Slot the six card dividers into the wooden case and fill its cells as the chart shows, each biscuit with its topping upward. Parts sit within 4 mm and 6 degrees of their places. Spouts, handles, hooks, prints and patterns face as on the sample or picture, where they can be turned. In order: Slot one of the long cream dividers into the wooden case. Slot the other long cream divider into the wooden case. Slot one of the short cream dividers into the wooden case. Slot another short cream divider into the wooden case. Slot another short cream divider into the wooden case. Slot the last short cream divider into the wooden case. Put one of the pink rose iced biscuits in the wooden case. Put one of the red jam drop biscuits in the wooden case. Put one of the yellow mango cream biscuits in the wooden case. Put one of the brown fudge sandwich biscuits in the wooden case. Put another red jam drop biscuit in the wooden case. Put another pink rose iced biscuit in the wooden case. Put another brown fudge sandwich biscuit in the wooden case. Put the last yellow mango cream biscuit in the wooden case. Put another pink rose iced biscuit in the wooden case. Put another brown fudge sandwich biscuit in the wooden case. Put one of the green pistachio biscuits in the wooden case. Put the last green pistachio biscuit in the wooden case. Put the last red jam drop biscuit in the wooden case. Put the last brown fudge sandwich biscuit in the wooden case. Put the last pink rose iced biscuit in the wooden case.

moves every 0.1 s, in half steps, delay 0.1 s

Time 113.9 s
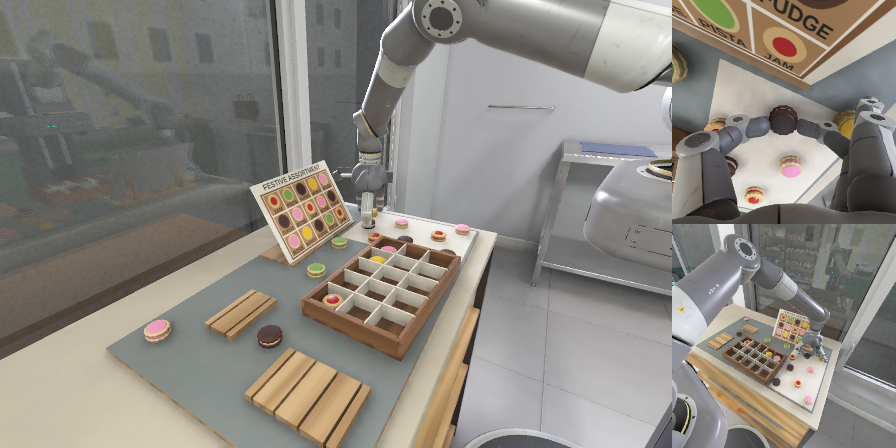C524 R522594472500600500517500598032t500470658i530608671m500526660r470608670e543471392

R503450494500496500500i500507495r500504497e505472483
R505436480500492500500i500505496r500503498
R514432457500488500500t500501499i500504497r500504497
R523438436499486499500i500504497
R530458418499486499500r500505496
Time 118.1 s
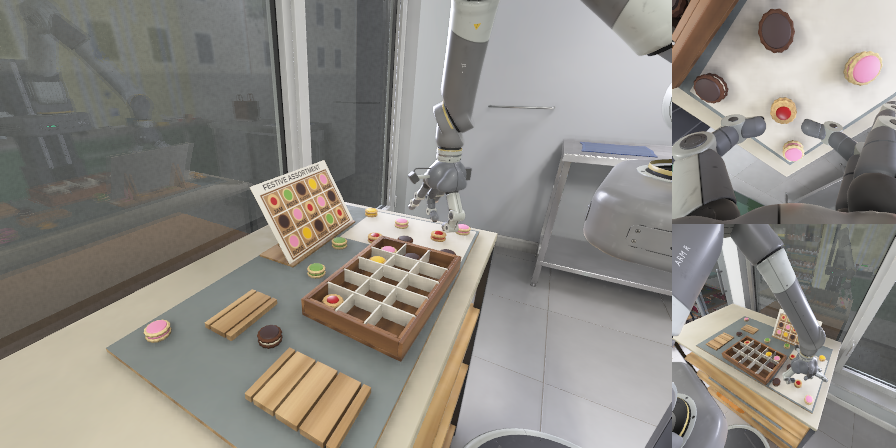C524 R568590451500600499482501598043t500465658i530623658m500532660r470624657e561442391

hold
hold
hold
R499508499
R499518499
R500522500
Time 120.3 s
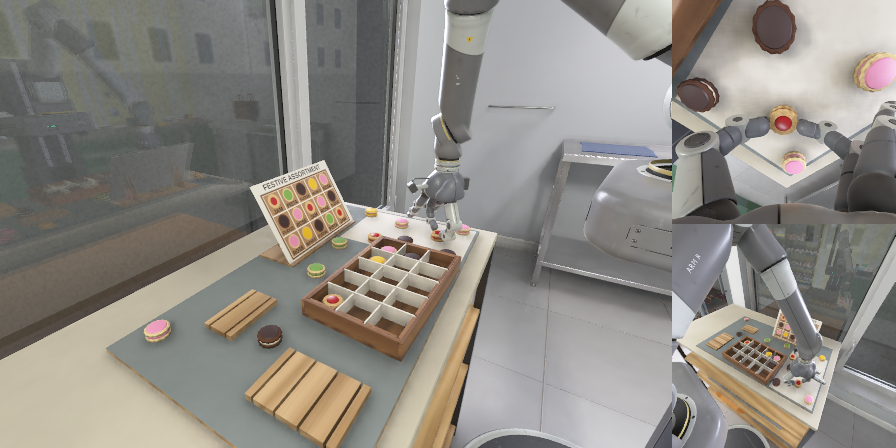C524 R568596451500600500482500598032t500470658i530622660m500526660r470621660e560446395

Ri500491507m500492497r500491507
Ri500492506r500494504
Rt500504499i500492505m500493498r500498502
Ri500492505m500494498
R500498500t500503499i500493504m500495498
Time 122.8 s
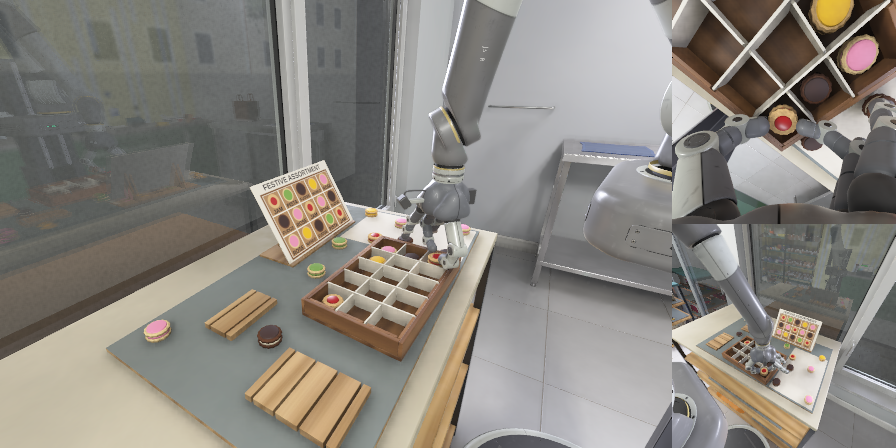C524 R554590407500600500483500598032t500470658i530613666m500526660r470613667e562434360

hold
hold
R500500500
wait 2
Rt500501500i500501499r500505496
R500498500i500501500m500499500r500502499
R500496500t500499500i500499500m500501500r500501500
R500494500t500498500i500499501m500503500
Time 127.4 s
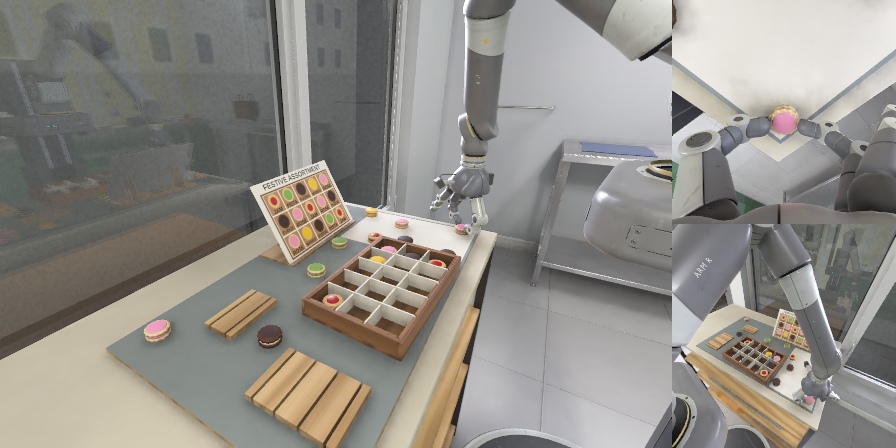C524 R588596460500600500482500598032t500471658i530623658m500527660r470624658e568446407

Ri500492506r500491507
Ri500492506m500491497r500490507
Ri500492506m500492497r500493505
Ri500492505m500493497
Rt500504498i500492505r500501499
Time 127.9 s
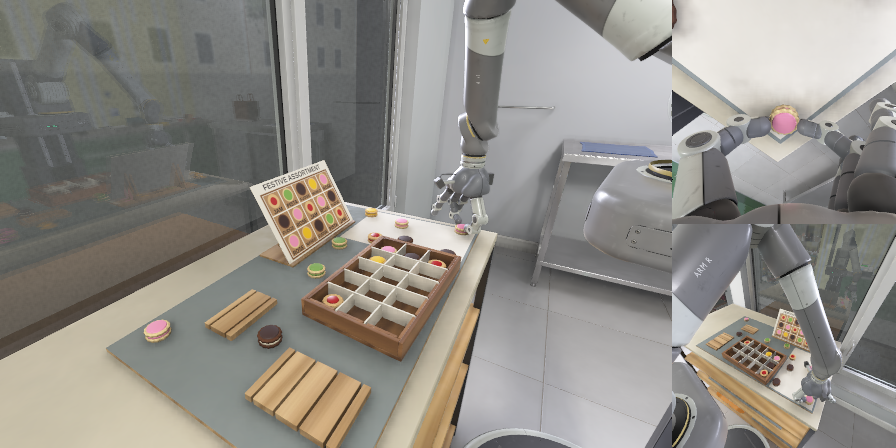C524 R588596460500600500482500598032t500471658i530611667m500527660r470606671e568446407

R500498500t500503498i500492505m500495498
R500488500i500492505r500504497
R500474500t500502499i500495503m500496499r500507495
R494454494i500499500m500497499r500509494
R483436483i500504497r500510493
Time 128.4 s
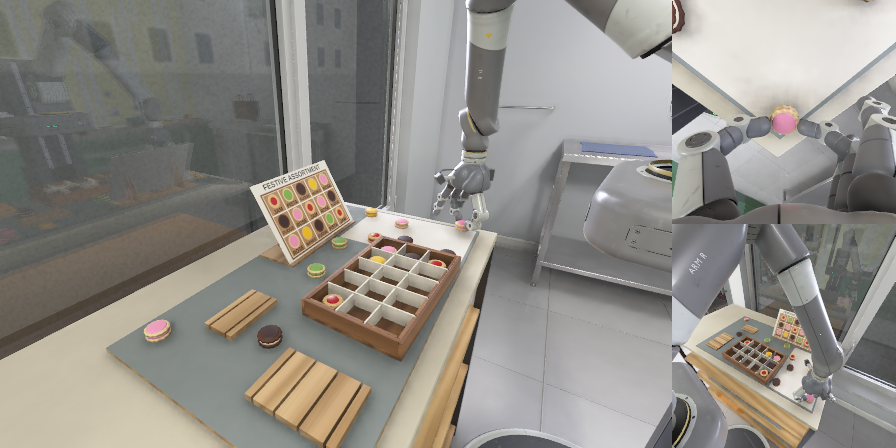C524 R587590460500600500482500598032t500471658i530601673m500527660r470605672e569442403

R461434465501500501500i500507496r500510493
R439444446503500500500t500501499i500507496r500508494e492462408
R424466434i500506497r500507494e480478405
R416486429501500499500i500504497m500498499r500506495e479488415
R414496428503500500500i500503498e482494421
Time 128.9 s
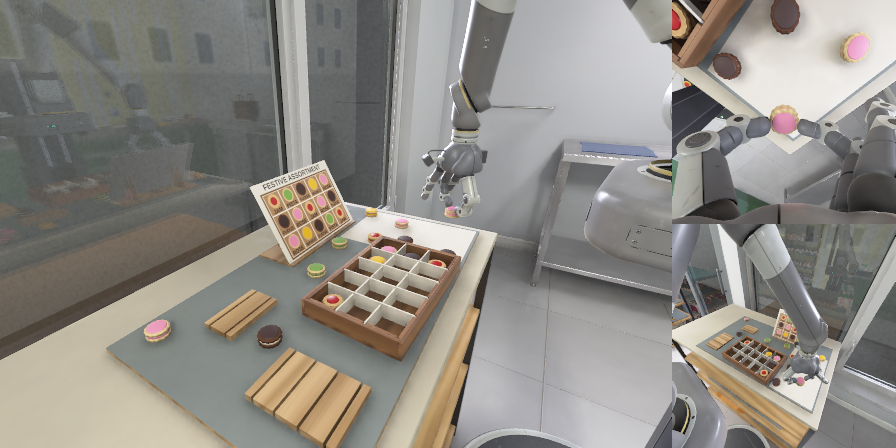C524 R571578445500600503483497598032t500471658i530610668m500527660r470612668e567433380

R414500428i500502498r500506495e482498424
R416500426501500501500e485504427
R416500426i500502499r500507495e488506427
R418500426501500501500e489508428
R420500425e492510428
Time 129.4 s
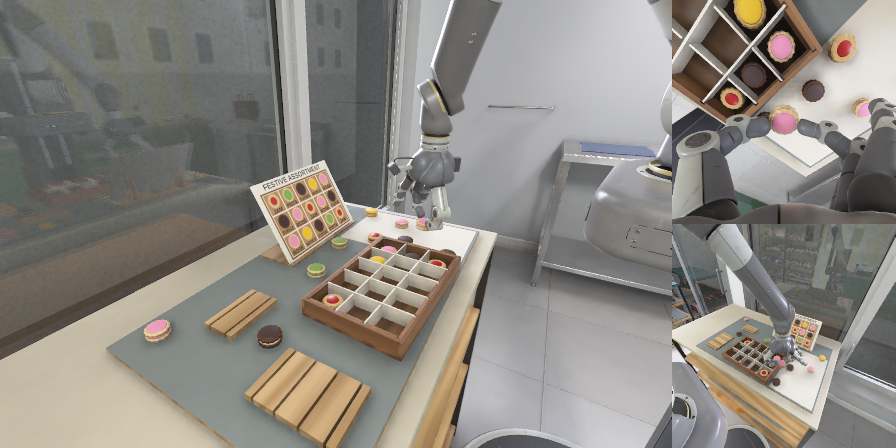C524 R547578425500600505483495598032t500471658i530614666m500527660r470615665e563434359

R427500420501498501500e498510428
R437504419501498501500
R464514425501500501500
R487528439
R498540465
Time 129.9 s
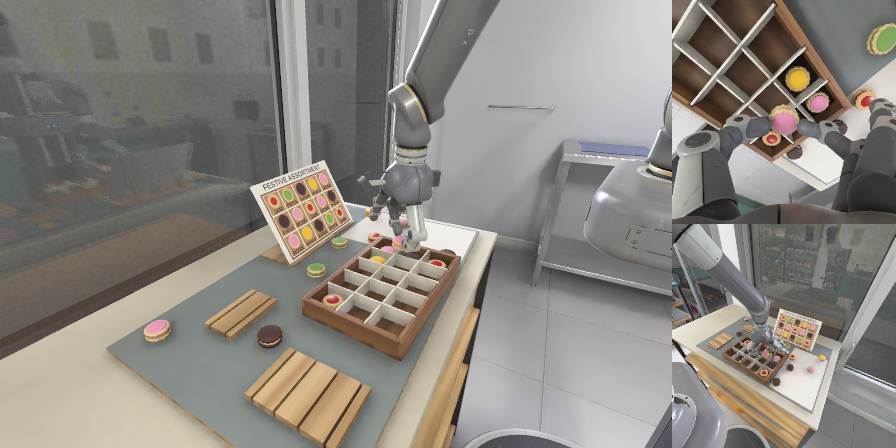C524 R534581405499600507483493598032t500471658i530614666m500527660r470617664e562437342

R501544487
R501536499
R501524501
R500512500
hold
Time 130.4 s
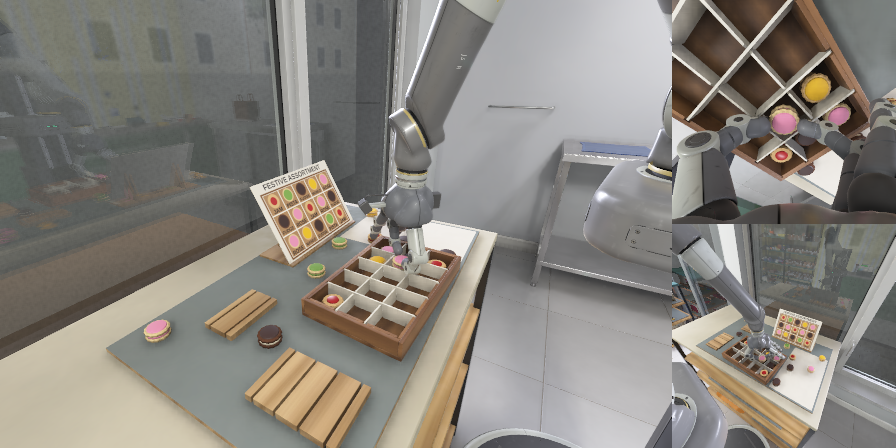C524 R534589403499600507483493598032t500471658i530614666m500527660r470617664e557441344

R499502501
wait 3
Rt500501500m500499500r500501499
R501498499t500499500m500499500r500501500
R500496500t500498500m500502500
R501494501t500497500m500503500r500501499
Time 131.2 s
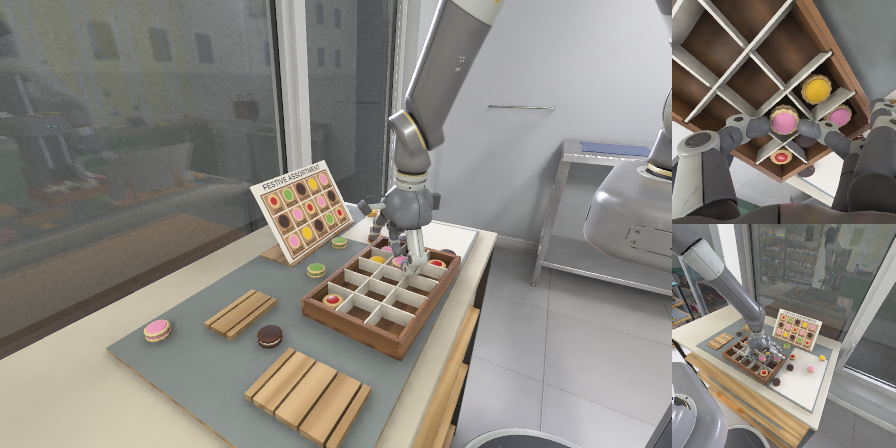C524 R534589403499600507483493598032t500471658i530614666m500527660r470617664e557441345

R500486503t500495500i500503498m500505500r500503498
R502478507t500496500i500507495r500505496
R507476530499494499500i500508494r500505496
R516480558497488500500i500506494r500504496
R521488585496484499500i500504496e494496569
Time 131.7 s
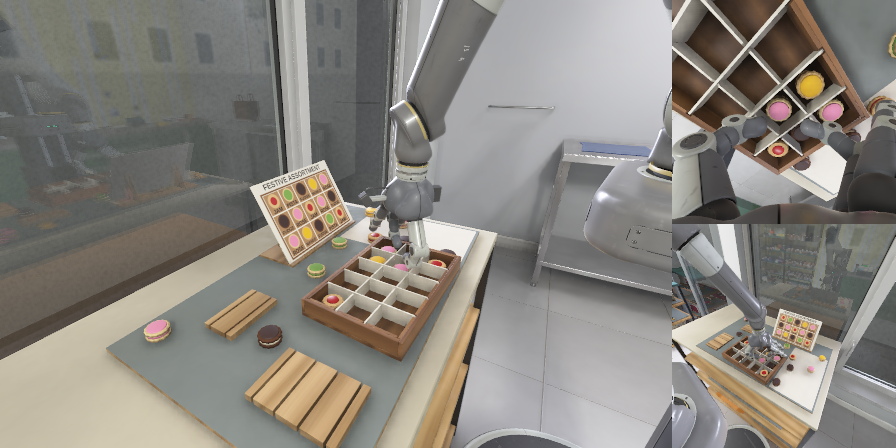C524 R535585407499600506479494598042t500466657i530621660m500531660r470621660e560438349

R525494600496482499500i500503497e485506581
R527500604496482499500i500503497r500502498e486512589
R527506602496482499500i500503497e490516591
R524514590496484499500i500503497e490522582
R519520572496486499500i500503497e490524568
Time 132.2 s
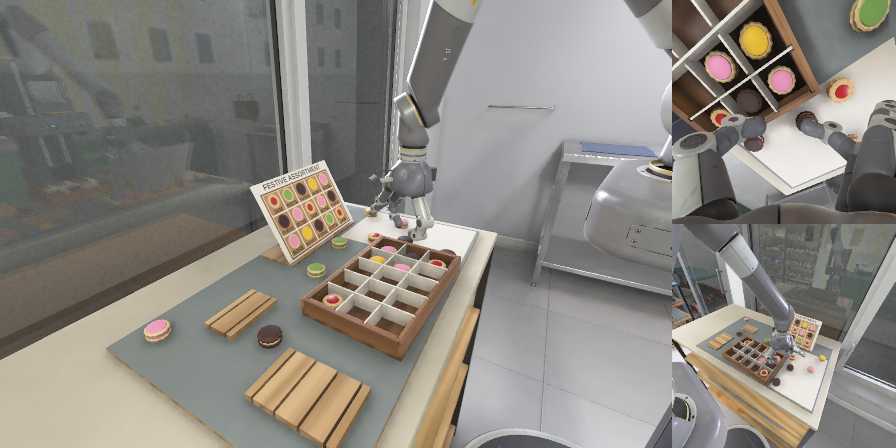C524 R542585434500600501463499593042t500466658i530619662m500532660r470624657e556441373

R512524545499492499500i500503497
R507522521500496500500i500506494
R503512506
R501504501
hold
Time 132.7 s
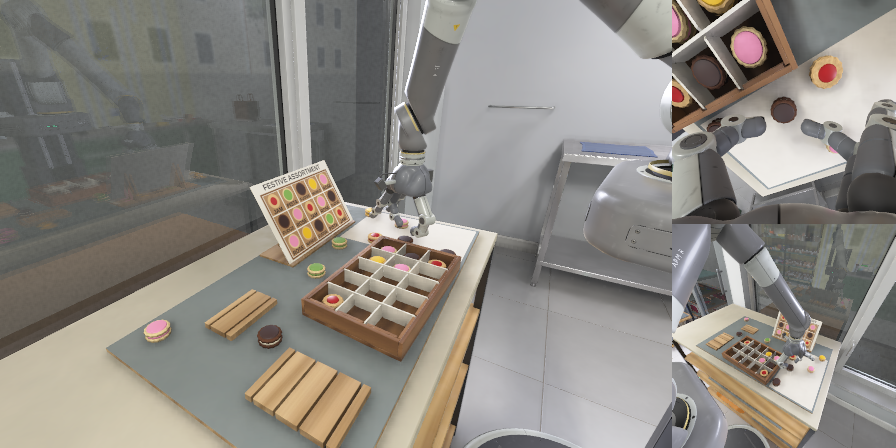C524 R544589443500600499458501591042t500466658i530618662m500532660r470624657e555445380

hold
hold
hold
R499508499
R496518499
R497522500
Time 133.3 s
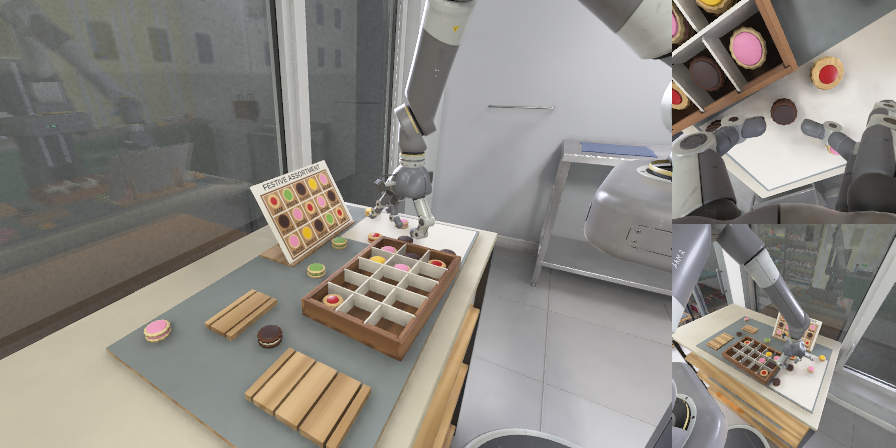C524 R544591443500600500458500591042t500466658i530619662m500532660r470624657e554446381

R499520501
R501518501
R500514500
hold
R500502500
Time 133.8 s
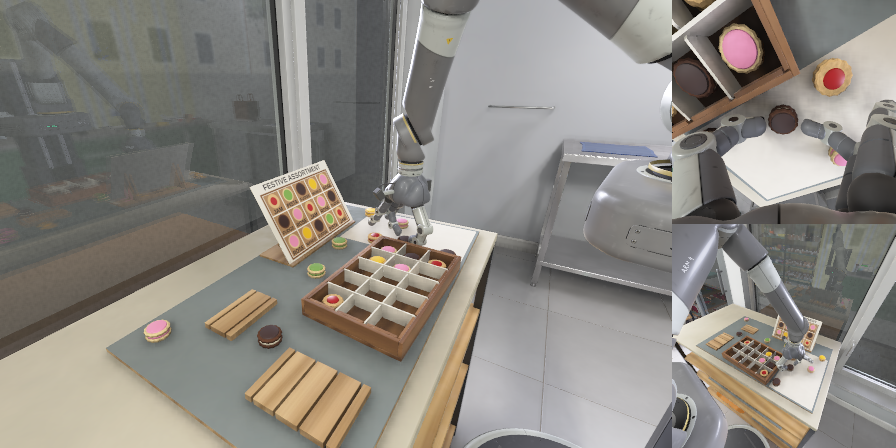C524 R544596443500600500458500591042t500466658i530619662m500532660r470624657e553449383

hold
hold
Rt500505500m500495499
Rt500506500
Rm500495500
Rt500501500i500505495m500498499r500499501
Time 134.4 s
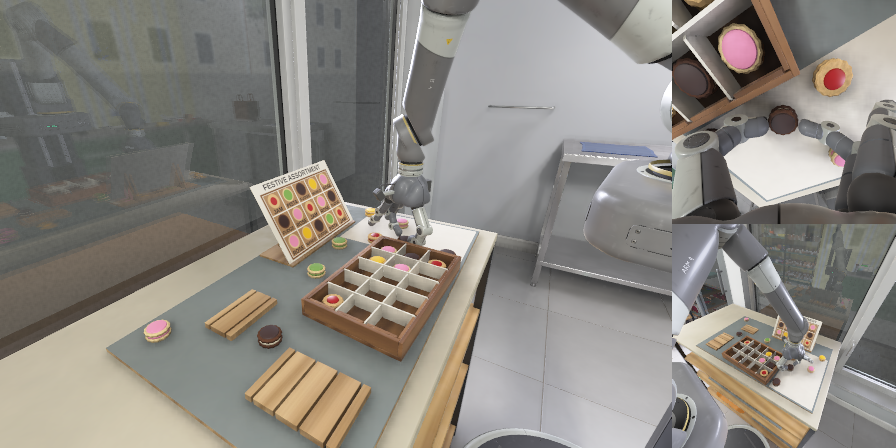C524 R544596443500600500458500591033t500470658i530619662m500527660r470624657e553449383

Rt500501500i500506495m500498500r500501500
Rt500499500m500498499r500500501
Rt500502499i500502498m500495498r500495505
Rt500504498i500495504m500491497r500492507
Ri500492507m500492497r500493506
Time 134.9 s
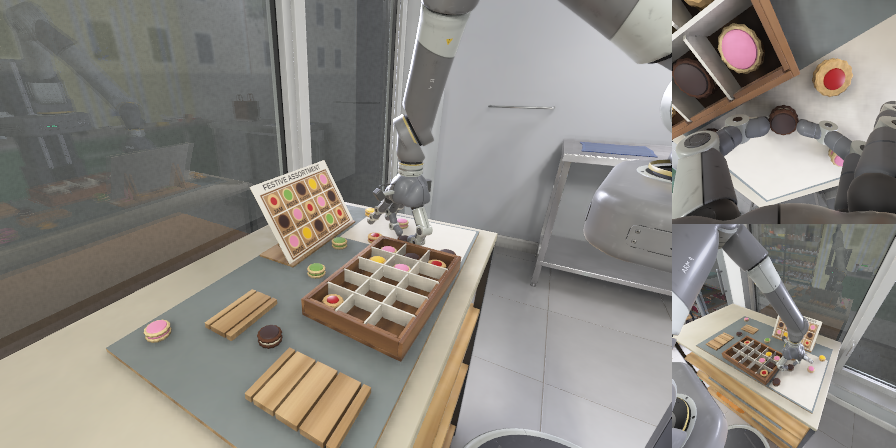C524 R544596443500600500458500591032t500470658i530621660m500526659r470621660e553449383

Rt500505498i500492506r500492506
Ri500492506r500492506
Rt500504498i500492506r500492506
Ri500492505m500493498r500492505
R500498500i500494504m500494498
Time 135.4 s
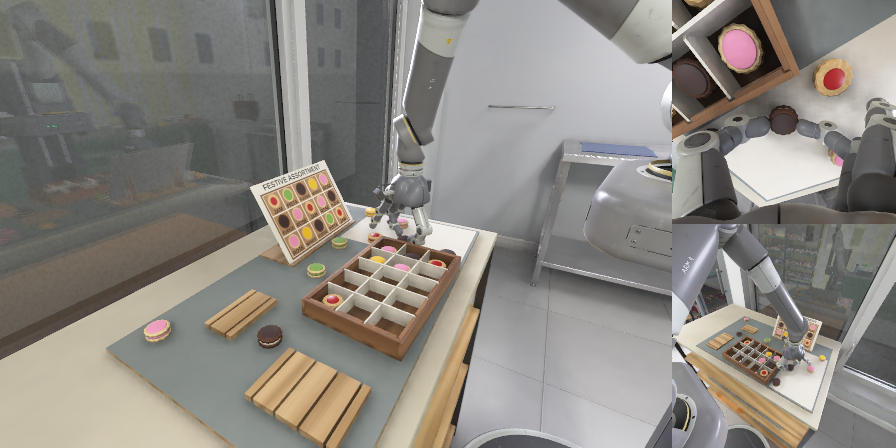C524 R544596443500600500458500591032t500470658i530609670m500526660r470609669e553449383

R500490500t500503499i500498501m500495499r500499501
R500478500t500502499i500499500m500496499r500498501
R499458499500502500500i500501499r500499500
R497438494500504500500r500503498
R490422482500506500500m500497498r500503498e522460449
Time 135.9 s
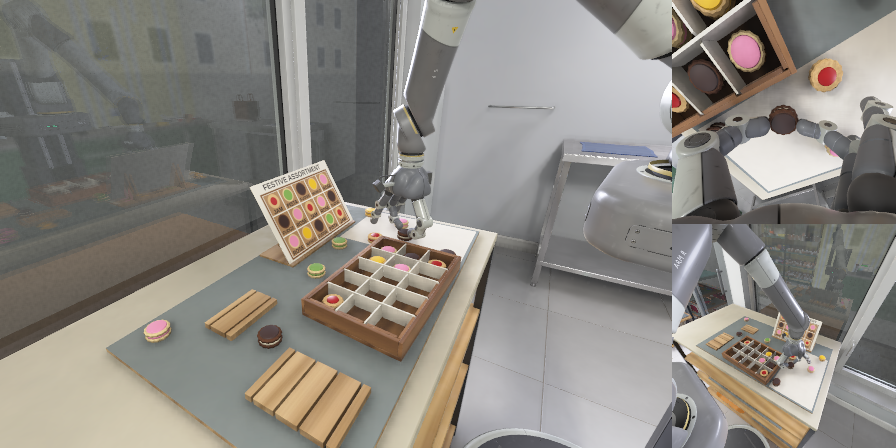C524 R543587443500600500459500591032t500470658i530606671m500526660r470606671e556443379

R478416468500510500500i500503498m500497499r500503498
R461428448499512499500t500501500i500504497r500503498
R451448433499512499500i500504497
R444470423500510497500i500504498r500503498
R441488417500510497500i500503498m500498499r500502498
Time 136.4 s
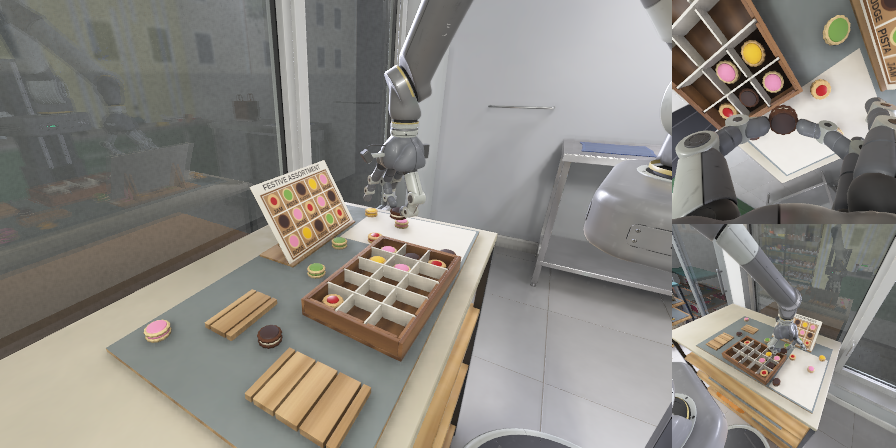C524 R533570428500600500469500595032t500470658i530612667m500526660r470611668e561435360

R440500416500510500500r500502498e494512432
R440508416499510501500i500503498
R442520419500512500500i500502499r500502499
R447534426500512500500
R460554444499510501500i500503498
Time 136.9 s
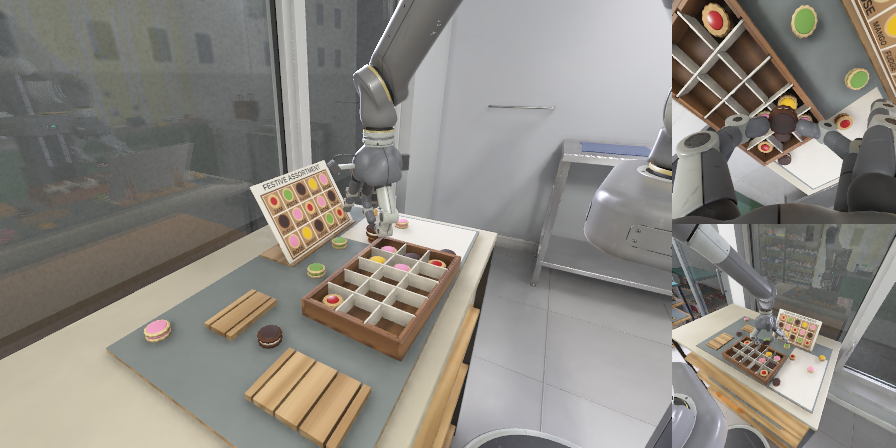C524 R516574405501600501479500598032t500470658i530615665m500526660r470614666e558440343

R474568464499506501500
R488562483
R496546496e477528500
R501530501
R501520501501502501500
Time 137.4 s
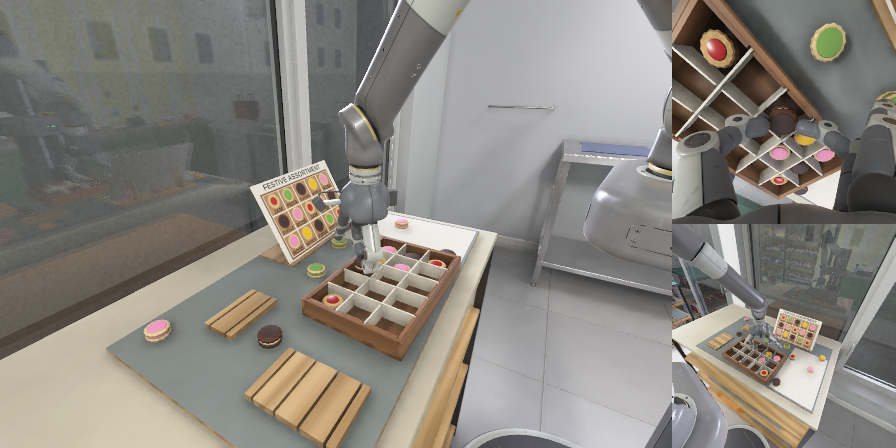C524 R513588400500600500482500598032t500470658i530617664m500526660r470614666e551450342

R500510500
R501506499
hold
hold
hold
R500498500
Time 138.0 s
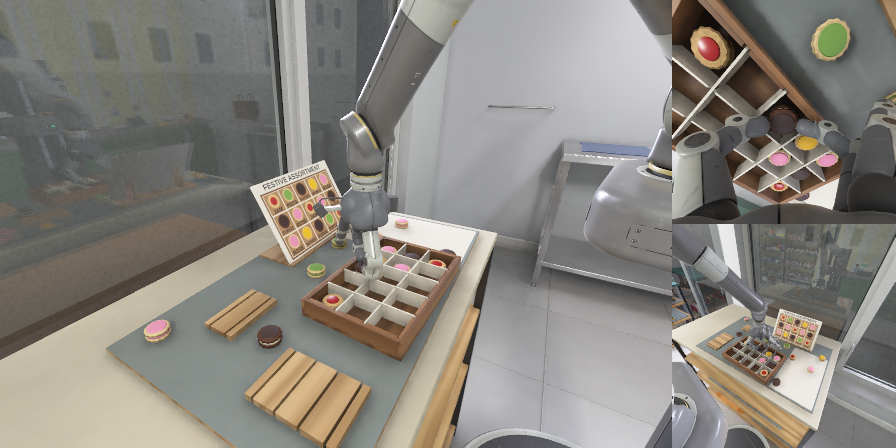C524 R513590400500600501483499599032t500470658i530617664m500526660r470614666e550450342

Rt500501500i500501500m500499500
R500496500t500499500i500501500m500501500
R500494500t500497500m500503500
R501486501t500496500m500504500
R503478506t500496500i500503498m500505500r500505496
R507468524i500505496m500504500r500508494
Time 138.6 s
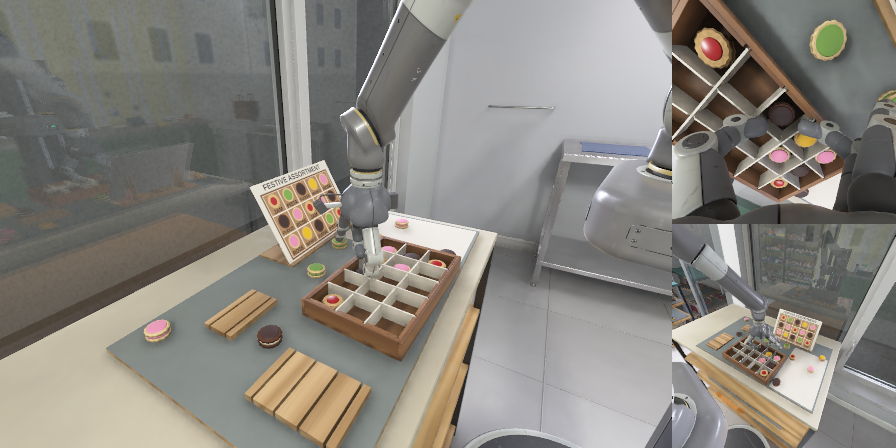C524 R513587401500600501483499599039t500467658i530618663m500529660r470615665e552448341

R515464548t500499500i500506495r500508493
R524472576i500505496r500506495
R529484593
R532494601i500502498r500503498e488506567
R531498603i500502498e485512567
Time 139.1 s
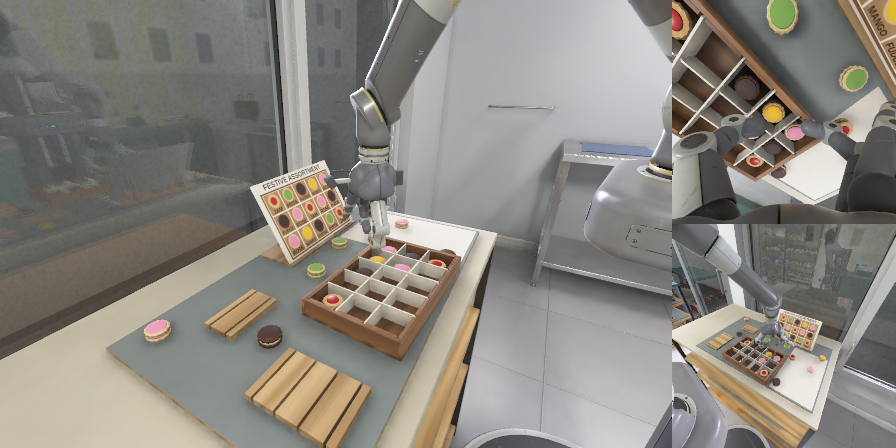C524 R519581421500600500483500599043t500466658i530623659m500532660r470624657e552446355

R528500603e487514571
R525500603i500503497r500501499e490518574
R521500604r500502498e491522572
R518500604e492526574
R513500605i500504496e494530575
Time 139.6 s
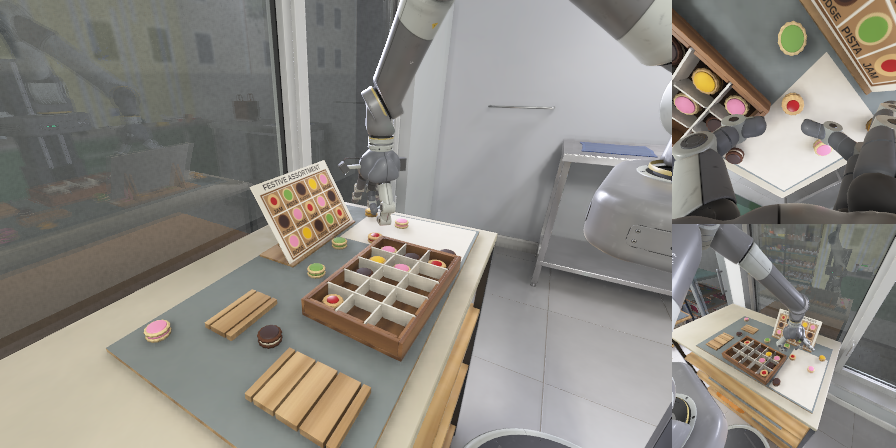C524 R526581450500600500483500599043t500466658i530622660m500532660r470623659e549451375

R507500605e495534574
R504500607r500503497e497538575
R503500606e501542576
R501506605e504548576
R498512602e507552576
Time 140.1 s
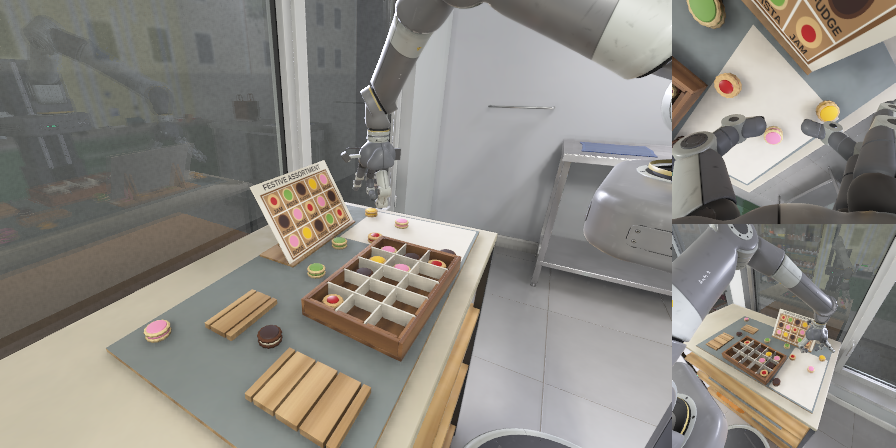C524 R528581479500600500483500599043t500466658i530622659m500532660r470622659e549463397

R498522588e508552569
R499532569e508552558
R500532540e502540535
R499526516501500501500
R497514503
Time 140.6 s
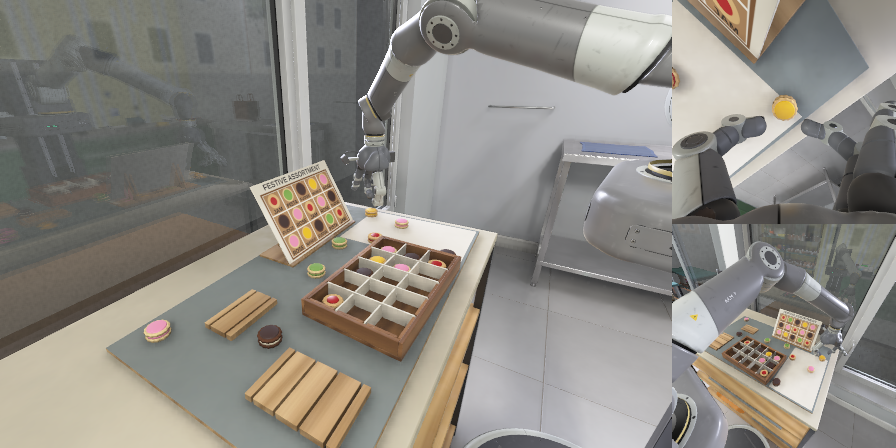C524 R528589495500600500483500599043t500466658i530622659m500532660r470622659e550475410

hold
hold
hold
hold
R500508500
R499518499
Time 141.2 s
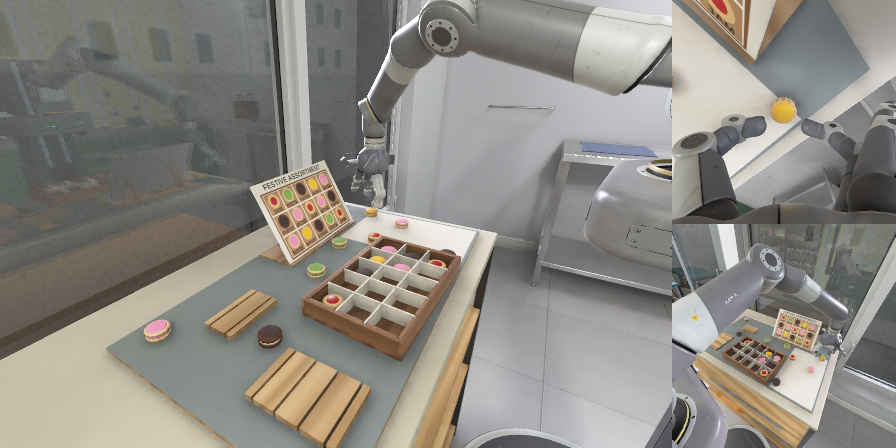C524 R527590495500600500483500599043t500466658i530622659m500532660r470622659e550476410

R499522499
R497520500
R499518499
R500514500
R500508500
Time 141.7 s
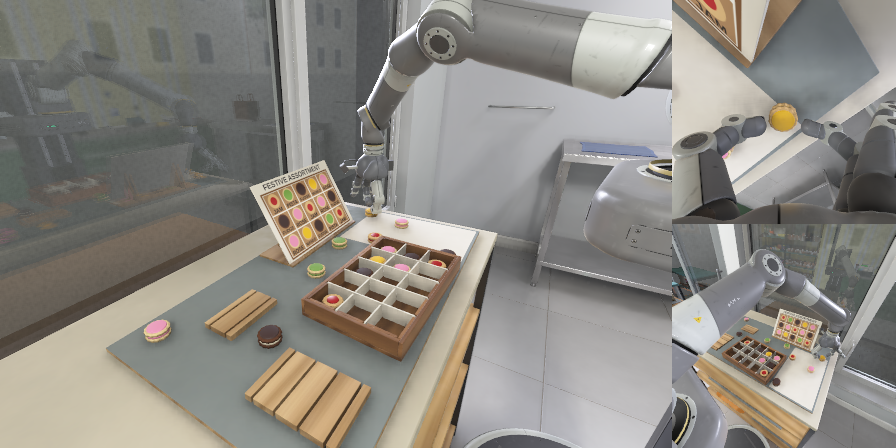C524 R527595495500600500483500599043t500466658i530622659m500532660r470622659e549479411

hold
hold
hold
Rt500506500i500503497m500495500r500502498
hold
Rm500495500
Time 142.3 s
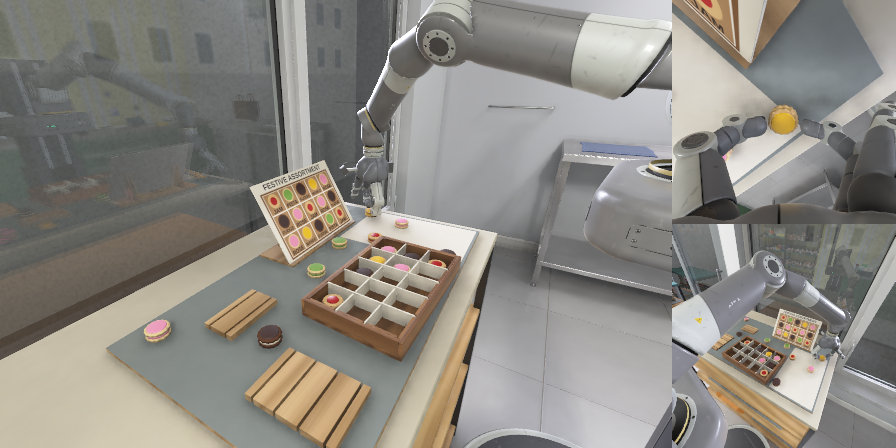C524 R527596495500600500483500599036t500469658i530622660m500529660r470622660e549479411

Rt500501499i500503498m500498499
Rt500501500i500503497m500498500
Rt500499499m500497499
Rt500502499i500497502m500494498r500500499
Rt500504497i500493506m500491496r500496504
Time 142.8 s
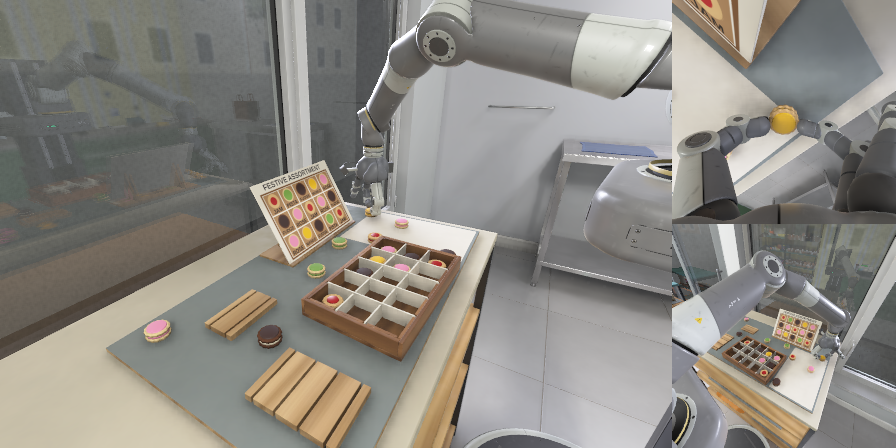C524 R527596495500600500483500599032t500470658i530623658m500526660r470621661e549479411

Rt500504498i500492506m500493497r500493506
Ri500492506r500493505
Ri500492506m500493498r500493505
Rt500504499i500492505m500494498r500494504
Rt500503499i500492505r500494504
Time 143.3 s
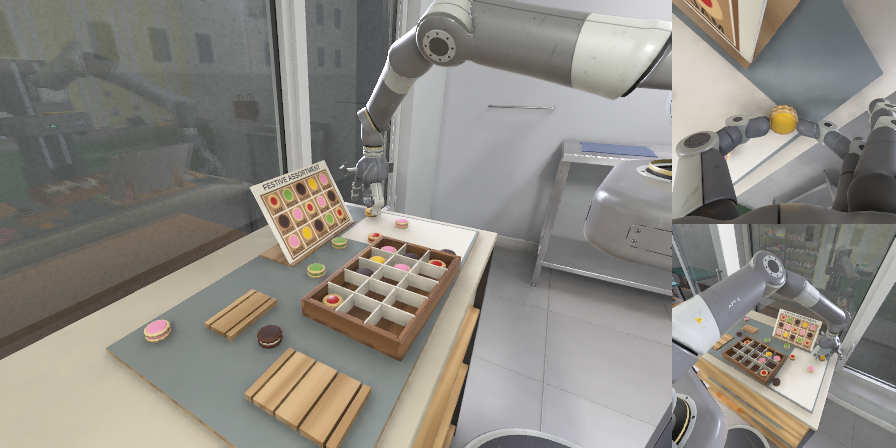C524 R527596495500600500483500599032t500470658i530611667m500526660r470610668e549479411

R500494500i500492505m500495498r500496502
R500484500t500502499i500494504m500496498r500499501
R501466496i500499501r500501499
R501446487i500503498r500502498
R498434467i500505497m500497499r500505496
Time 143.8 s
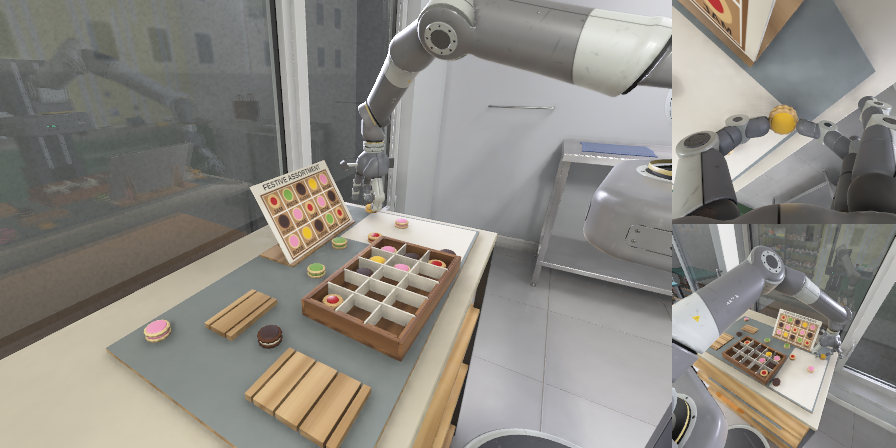C524 R527589494500600501483499599032t500470658i530605671m500526660r470607670e550474409

R496436438500500500500i500505497r500503498
R496452412i500505497r500502498e492436422
R496472398i500504497r500501499e490446415
R494490394i500503498r500502499
R494498394i500503498
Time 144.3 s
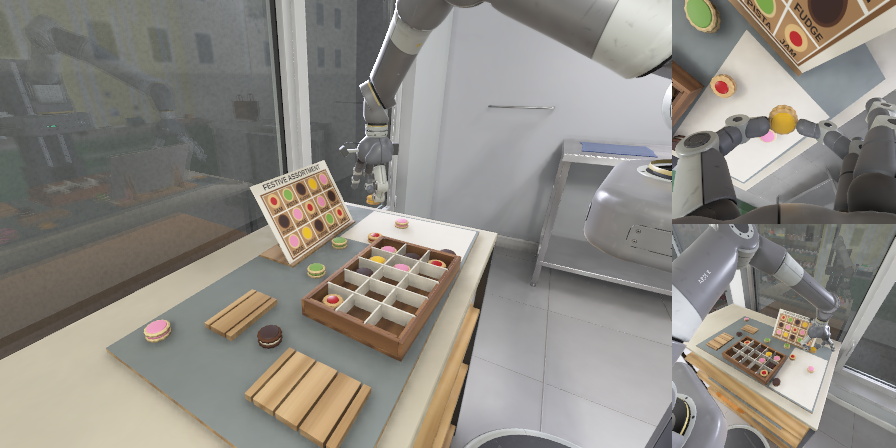C524 R526578471499600501483499599032t500470658i530611667m500526660r470612667e549457389

R496500393r500502499
R494500391
R494500391
R496500393e510472421
R497500394500500500500e512476422
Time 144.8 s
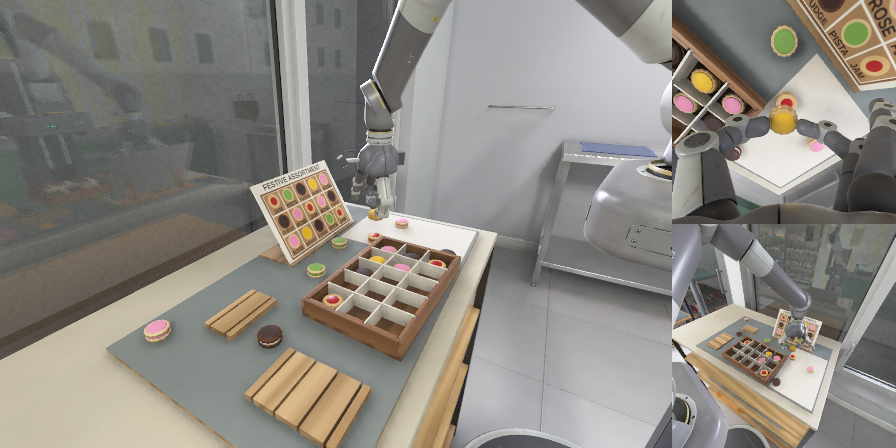C524 R524578441499600501483499599032t500470658i530613666m500526660r470614666e551447367

R494500394
R494500394
R496500393
R496500393
R496500393
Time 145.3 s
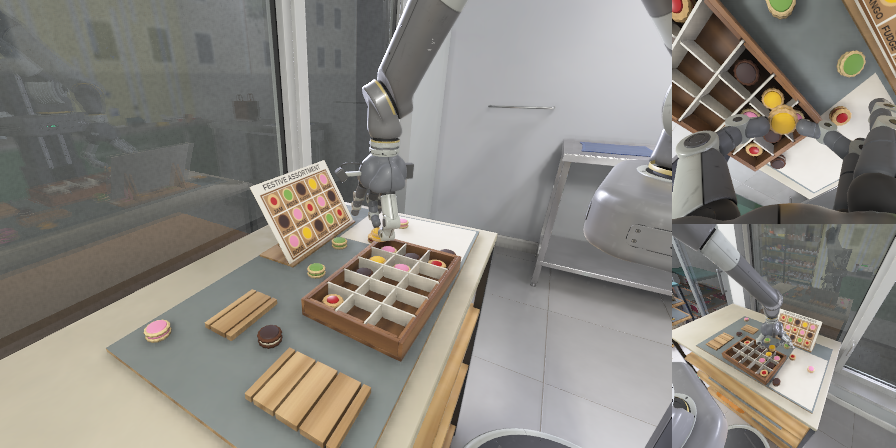C524 R523578411499600502483498599032t500470658i530613666m500526660r470614666e557440347

R497500394e529490428
R500500394
R509500394
R519500395
R526510411
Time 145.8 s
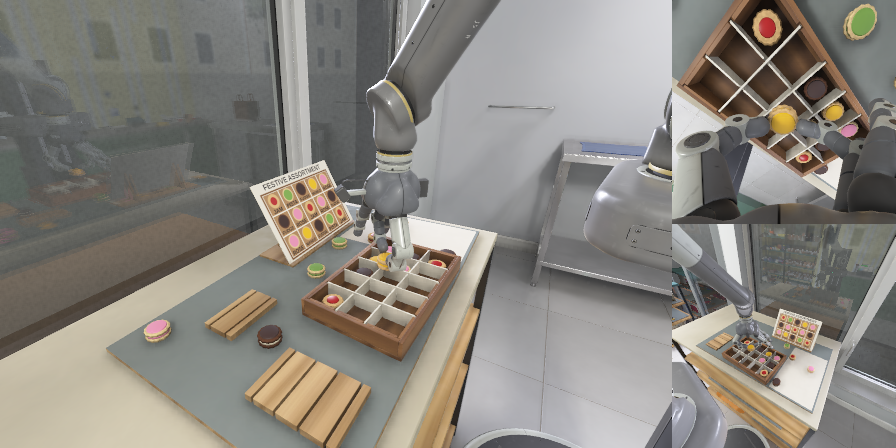C524 R524578382499600502483498599032t500470658i530613666m500526660r470614666e568436328

R530526432
R525540457
R513544481500500500500
R503538497
R500526500
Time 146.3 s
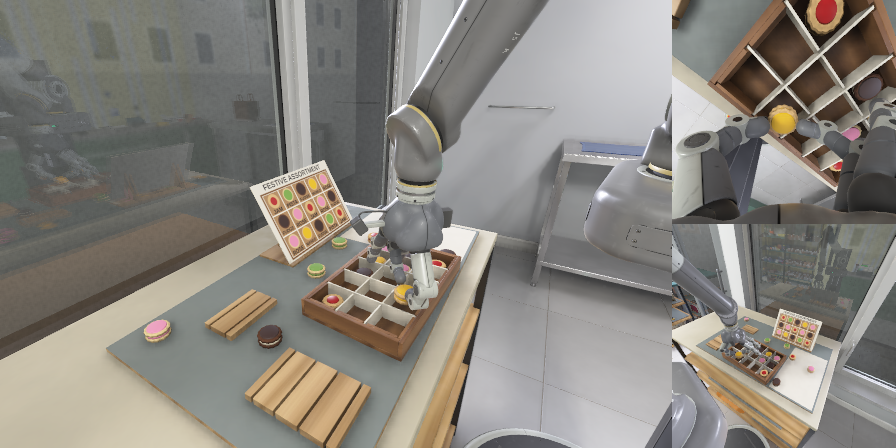C524 R529587371499600502483498599032t500470658i530613666m500526660r470614666e567439324

R501516501e487514499
R500508500
R500504500
hold
hold
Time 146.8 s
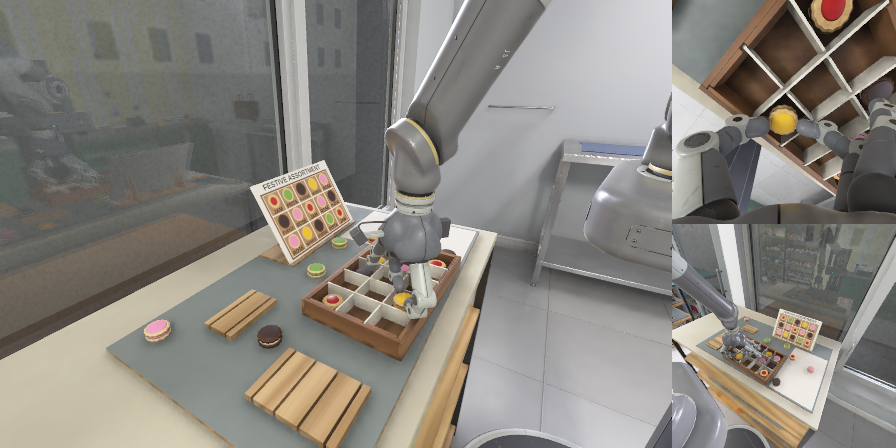C524 R529590371499600502483498599032t500470658i530613666m500526660r470614666e565441324

hold
R500498500t500501500i500501499m500498499
Ri500501500m500499500
R500496500t500499500i500499500m500501500
R500494500t500498500i500499501m500503500
R500486500t500496500m500504500
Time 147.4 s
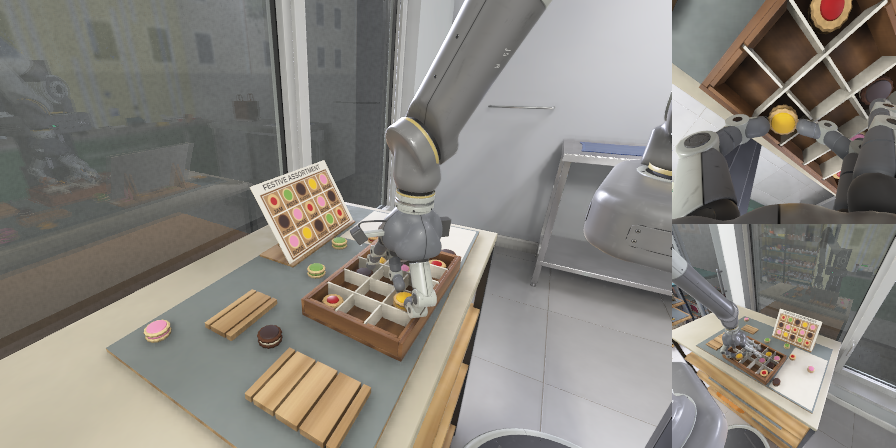C524 R529589371499600502483498599034t500470658i530613666m500527660r470614666e566440324

R496478499t500496500i500506496m500505500r500505496
R476466499499498501500i500508494m500504500r500508494
R450462496500498503500i500508493r500508493
R424470492499496504500i500506495r500506495
R404482490497496506500i500504496
